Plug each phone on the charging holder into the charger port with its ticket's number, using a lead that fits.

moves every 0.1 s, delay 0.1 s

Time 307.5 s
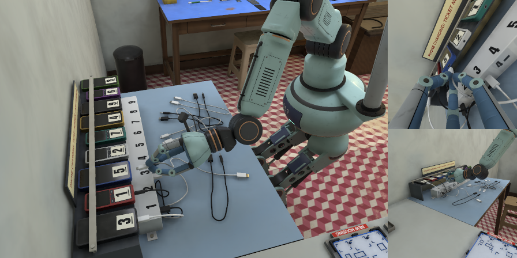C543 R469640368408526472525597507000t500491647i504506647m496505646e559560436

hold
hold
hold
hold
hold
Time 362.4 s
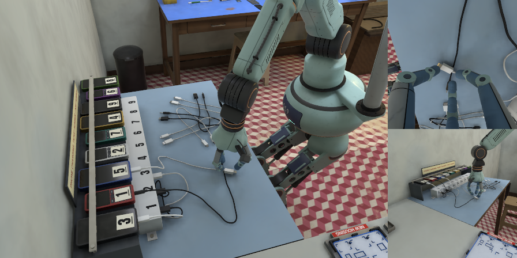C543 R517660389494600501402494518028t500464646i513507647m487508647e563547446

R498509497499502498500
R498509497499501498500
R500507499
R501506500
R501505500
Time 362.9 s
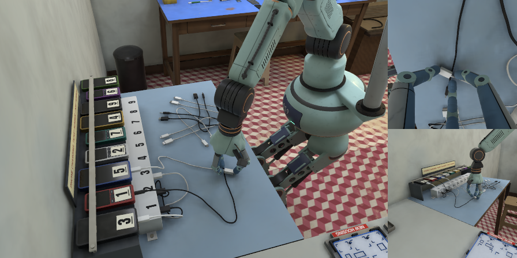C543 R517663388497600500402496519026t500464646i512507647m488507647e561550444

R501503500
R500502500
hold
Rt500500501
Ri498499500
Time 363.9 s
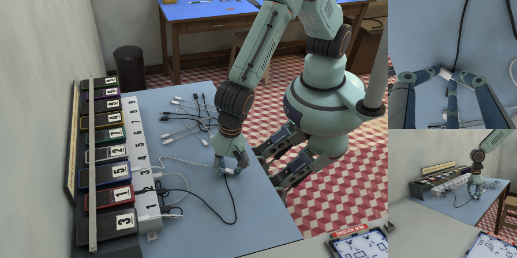C543 R517664388497600500402497519021t500465647i509505647m491505647e561550444

Rt500500499i491496496m508495496
Rt500501499i490496495m509495495
Rt500502499i489497494m511495494
Rt500504499i488497494m511496494
hold
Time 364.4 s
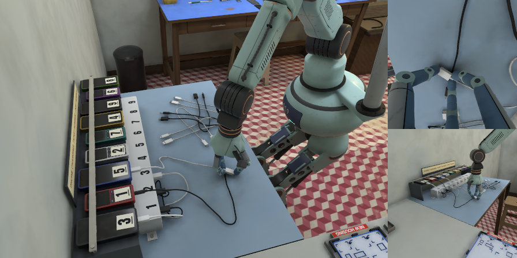C543 R517664388497600500402497519020t500463646i507503646m492504647e561551444

hold
hold
R499499500499500495500t500499501i499500500m502500500
R498496501498500489500t500506499i491496495m509495495
R496494501497500485500t500513497i483491489m518491489
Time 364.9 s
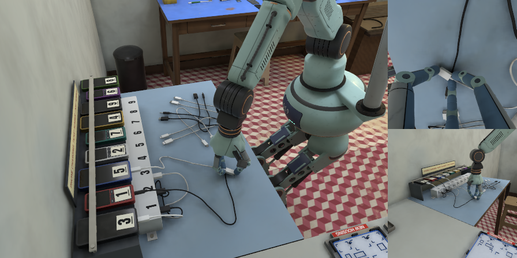C543 R517664388500600500402500519020t500464646i508503647m491504647e560551444

R495494501497500483500t500518494i477488483m524488483
R495495500496500482500i477490484
R496496500496500482500t500508498i476493486m524492485
R496497501496500482500t500505499i476494486
R496498501496500482500i476494486m525494485
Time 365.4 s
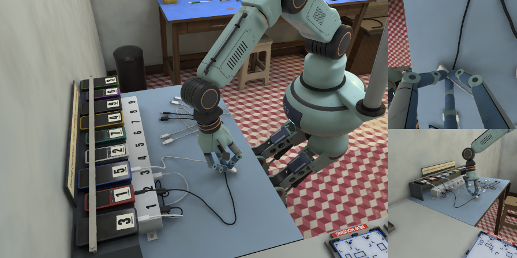C543 R516661388530595494407531518008t500480642i507496644m492496645e551559445

R496499500496501482500t500505499i475494485m526493484
R497500500496501482500m527493484
R497500501496500484500t500505498i474493484
R498500501497500486500t500506498i473493483m528492483
R499500500498500492500m529492482
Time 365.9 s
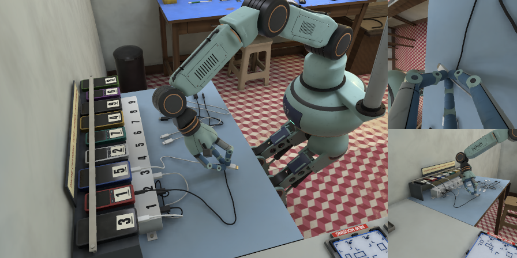C543 R515660388559580488421560515008t500482642i506495646m492496647e541575444

R500501500499500497500
Rt500505498i472493482
hold
hold
R497494501501493508500
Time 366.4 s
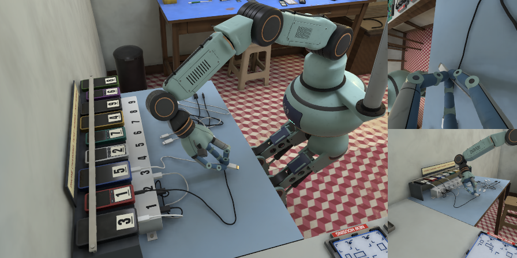C543 R515660388565575487426566514006t500484641i507494647m493495648e538579444

R494487503502486516500
R492485503503480521500
R491487504505476523500
R490489504506473523500
R490490504506472521500
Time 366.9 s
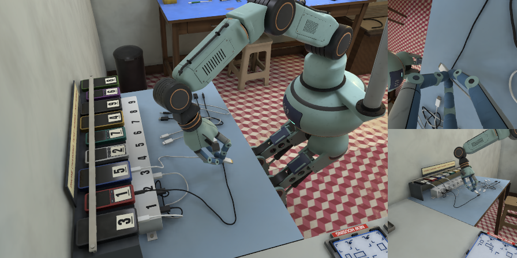C543 R511655390542591505410542493007t500484642i507494647m492495648e546570442

R490493505507471519500
R490494505508470518500
R491496505510469517500
R491497505511469515500
R491498505511469513500
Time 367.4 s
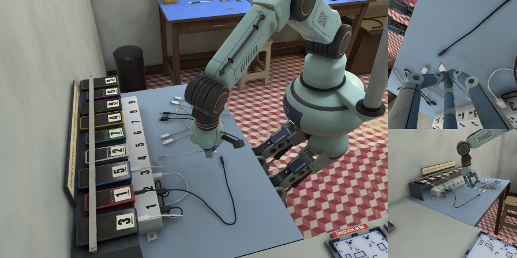C543 R504651394499596529416515448007t500484642i507494647m492495648e556560438

R490498506512469512500
R491499506513468510500
R491500506514468509500
R491501506515469508500
R490501506515469506500
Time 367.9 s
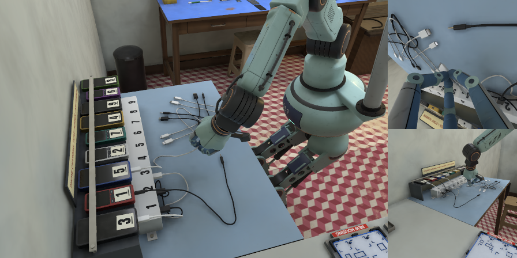C543 R497650397459584537456517412007t500484642i507494647m492495648e563554437

R490502507516469505500
R490503508516469504500
R489503507516469503500
R488503507517469503500
R488503508517470503500
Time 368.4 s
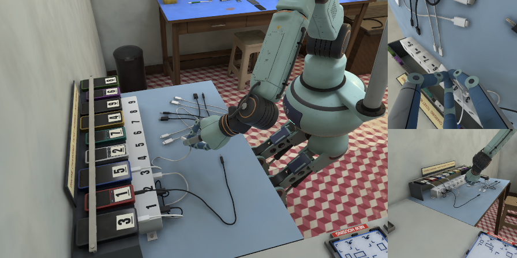C543 R491651400432569527508543410007t500484642i507494647m492495648e565550440

R488504508517470502500
R488505508518470501500
R487506508518470501500
R486507508518470501500
R485509509519470500500
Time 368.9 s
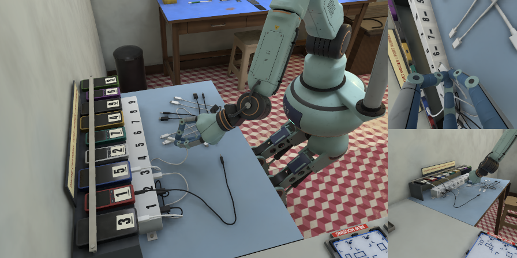C543 R483653403420560506548569446007t500484642i507494647m492495648e563548446

R485510509519470500500
R485512508519471501500
R486513506517475501500
R488513505514480500500
R493508503508488500500
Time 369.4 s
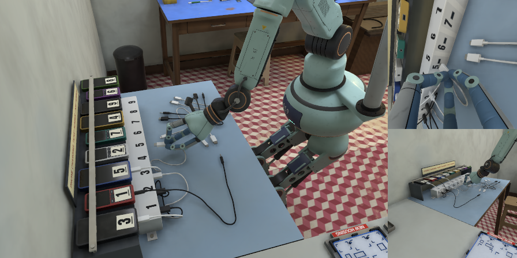C543 R475659407422561485561579503007t500484642i507494647m492495648e557548452

R497503501
hold
R500500500500500500500
hold
Rt500505502i489503495m513502494
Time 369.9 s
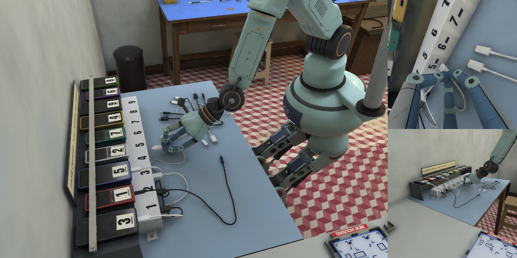C543 R473661407424562481560579516007t500484642i507494647m492495648e555550453

Ri500506501m500506501
hold
Rt500501501i498501499m501501499
Rt500502500i498498498m502498498
Rt500502501m501498499
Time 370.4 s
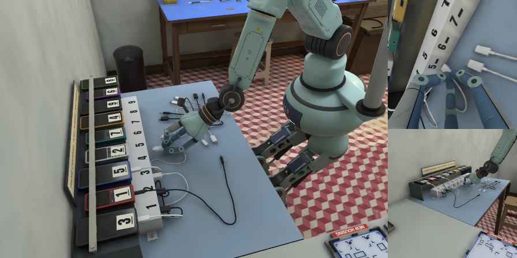C543 R473661407424562481560579515003t500489644i508500649m490500649e555550453

Ri499500499m501500499
hold
hold
hold
Rt500496500i497507499m506505498
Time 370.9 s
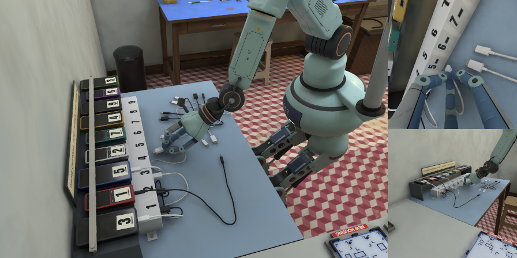C543 R473661407424562481560579515003t500490645i509500648m490500649e555550453

Rt500494500m506507498
Rt500496500i497505499m505505498
Rt500500501i496500498m504500498
Rt500502500i496497498m503497498
Rt500502500i497497498
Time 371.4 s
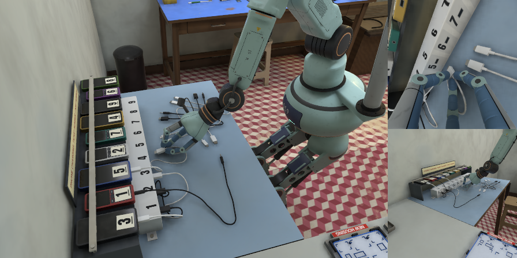C543 R473661407424562481560579515007t500486645i509506648m491506648e555550453

hold
hold
hold
R500499500499500506500
R499497501498499511500
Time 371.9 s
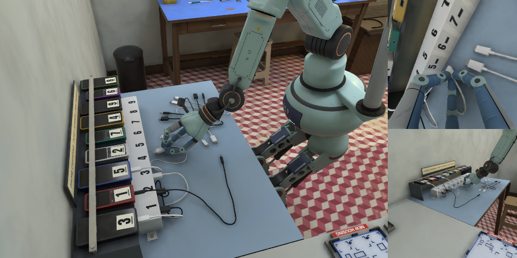C543 R473661407423561481559579515005t500488645i509504648m491504648e555550453

R499497501498499513500
R499498501498500513500
R500498500498500514500
R500498500498499513500
R500498500498499508500
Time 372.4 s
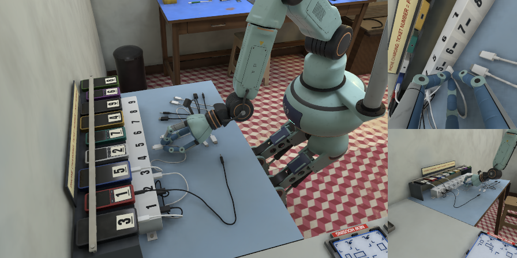C543 R473659408411540478538592512005t500488645i509504648m491504648e552554449

hold
hold
hold
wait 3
R495501497500499497500
R491501496500498494500
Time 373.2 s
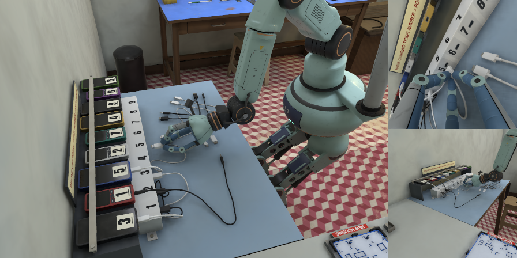C543 R473658407410536477534593511005t500488645i509504648m491504648e551556448

R492500497
R496500499
hold
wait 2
R499500500
hold
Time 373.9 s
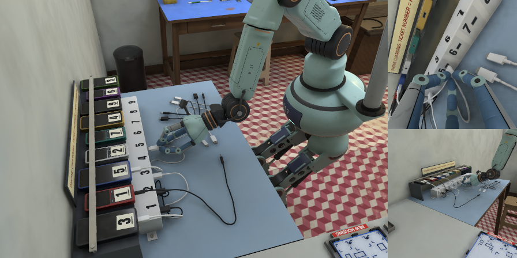C543 R470659406412540475539591512005t500488645i509504648m491504648e551555449

R498500501
R498500500
R498500499
R498500499
hold
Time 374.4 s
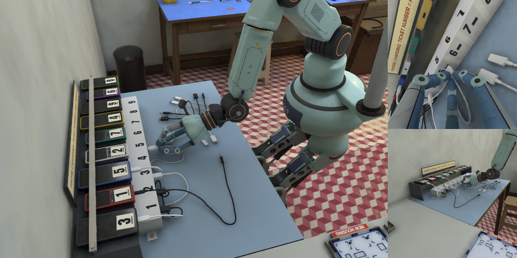C543 R469659406412540475539591512005t500488645i509504648m491504648e551556450

R498500500
hold
hold
hold
R498499499
R497499498
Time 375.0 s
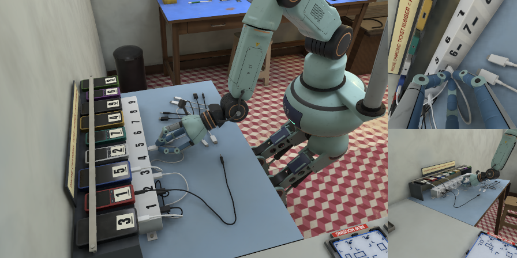C543 R469659406412540475539591512005t500488645i509504648m491504648e551556450

R495499498
R494499498
R493498498500500500500
R493498498
hold
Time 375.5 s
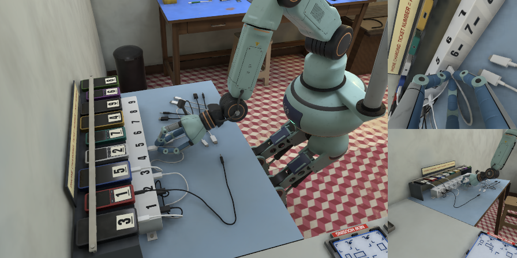C543 R468658406412541476539591512006t500488645i509506648m491506648e551556450

hold
R493499498
R491499498m503497499
R490499497
R490499497
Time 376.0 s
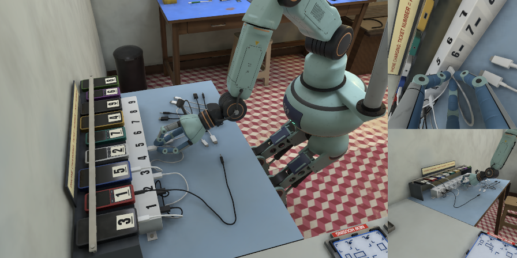C543 R468658406412541476540591512007t500488645i509507648m491507648e551555450

R489499497
R488499497
R491500498
hold
hold
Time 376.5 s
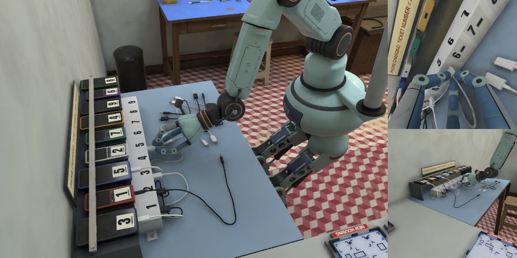C543 R467658405412542476540591512008t500488645i509507648m492508648e550556450

R493500498
R495501499
R497501499
R499501500
R500502500
R501502501
R501501501i497499499m503499499
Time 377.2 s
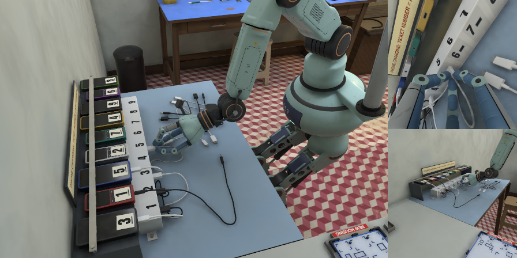C543 R467658405412541476539591512006t500488645i509505648m491505648e550556450

R501500500i497500499
Rm504501499
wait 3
Rt500495501i506505498m494504498
Rt500491502i511508498m488507498
Ri512508498m487508497
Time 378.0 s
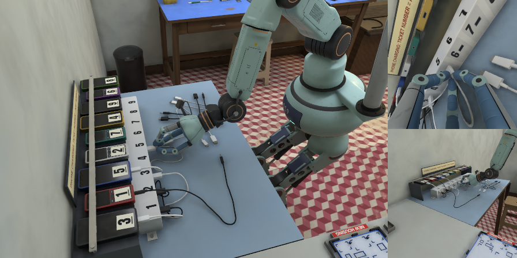C543 R467659406412541476539591512010t500485646i511506647m490506647e550556450

Ri506504501m493504500
Ri501501501m498501501
Ri499499501m501499501
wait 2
R501499501
R502499501
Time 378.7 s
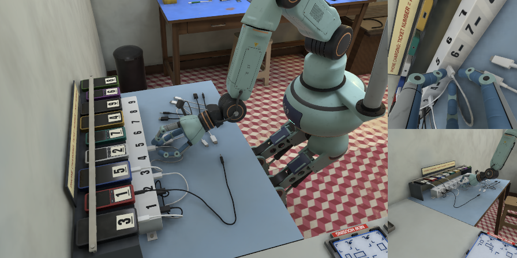C543 R467659406412541476539591512027t500479647i519511647m481511646e550556450

R502498501
R504494501
R507490502
R512483503
R514477504
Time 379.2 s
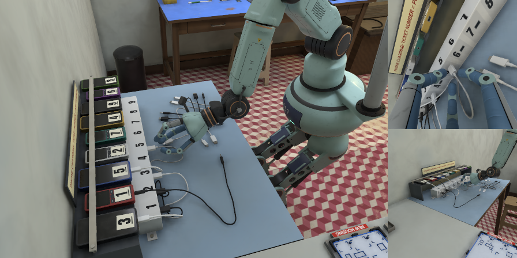C543 R470655406412541476539591512027t500479647i518511647m481511646e552553451

R516473504
R517471504
R516473504
R513478504
R507487502
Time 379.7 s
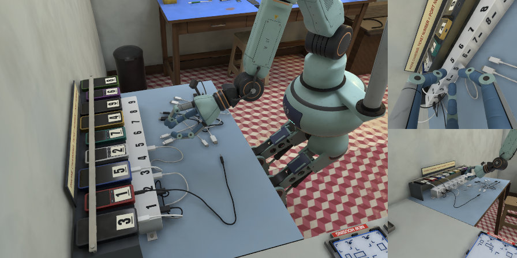C543 R479641409412540475539591512027t500479647i518511647m481511646e562541457

hold
hold
hold
R509497496496509496500t500494500i505503500m496503500
R518495491492518492500t500485500i513507500m487508500
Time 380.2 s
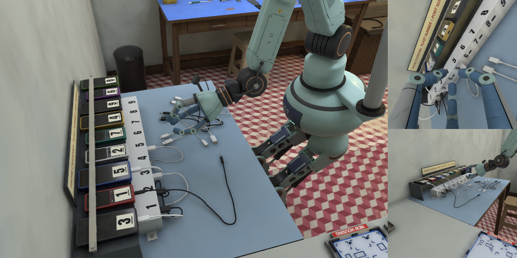C543 R480639409412541477540591511027t500479647i519511647m481511646e564539459

R524495488489524489500i512507500m488507500
R525498488486527486500
R525500488484528484500
R524502488484527483500
R522504489484527482500
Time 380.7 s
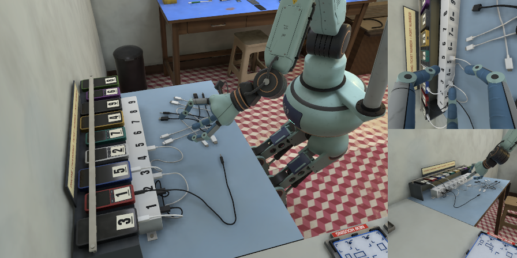C543 R493638404420560504556576467055t500464647i531518647m469518646e572537454

R521506490484526481500
R520508492484525480500
R519510492484525479500
R518513492484525479500
R517517492484525478500
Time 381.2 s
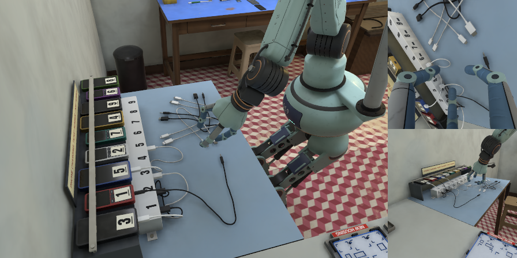C543 R505643400452587513551539423056t500464647i531518647m469518646e572537452

R517521493485524477500
R516526494487524477500
R514531495490522479500
R511532496492517483500
R506521498495510490500
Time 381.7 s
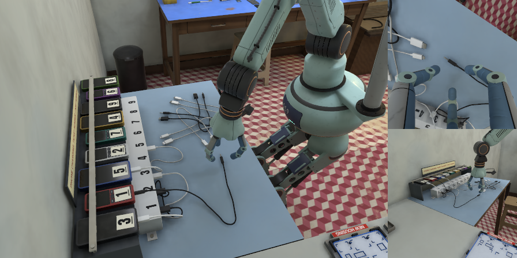C543 R515656396494600503521505402056t500464647i531518647m469518646e564543450

hold
R501501501
hold
hold
hold
Rt500502500i496497502m504497502
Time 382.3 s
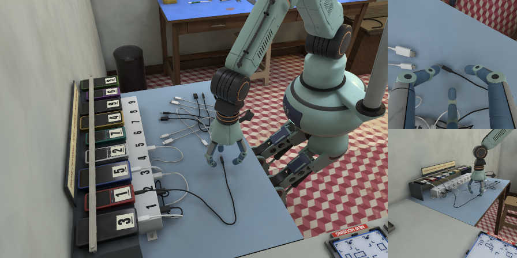C543 R516660396499600501516501401056t500464647i531518647m469518646e561546449

hold
Ri495497502m505498502
Ri494497501m505498501
Ri493497500m506497501
Ri493496499m506496500
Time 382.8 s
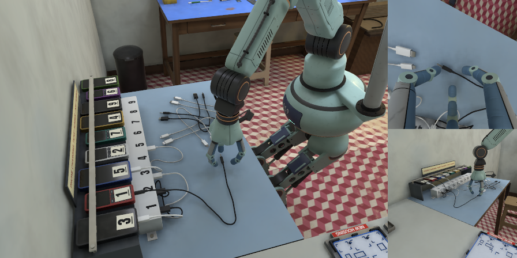C543 R516660396499600501516501401046t500466647i525514649m474515649e561546449

Ri492496499m507496499
Ri492495498m508495498
Ri493496498m508495498
Ri494496498m507496498
hold
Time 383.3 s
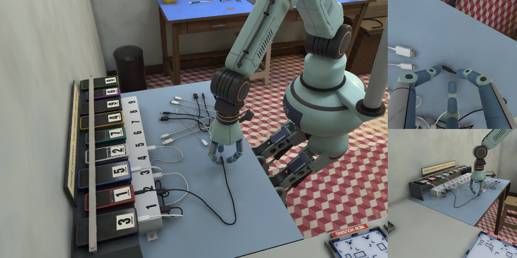C543 R516660396499600501516501401030t500466647i514508647m485509647e561546449

Ri498499500
R500501500
R500504500501501499500
R500508501
R500508501
R501507501
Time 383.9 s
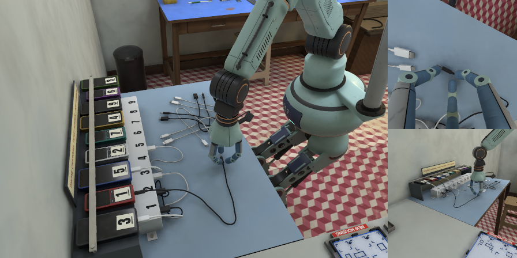C543 R516662396500600501515501401025t500466647i512507647m488507647e561547448

R501506500
R500505500
hold
R500502500t500500499
Rt500501499
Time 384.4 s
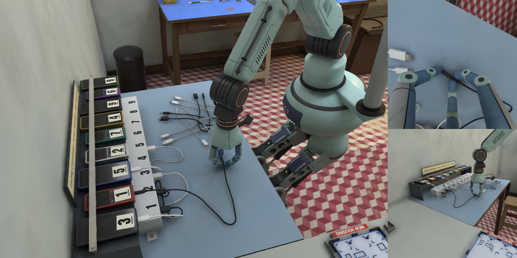C543 R517664396500600502515502401025t500466647i512507647m488507647e560548448

Rt500501499
Ri498499500m504498500
Ri494496498m506497499
Rt500500501m506497499
Ri494497498m506497498
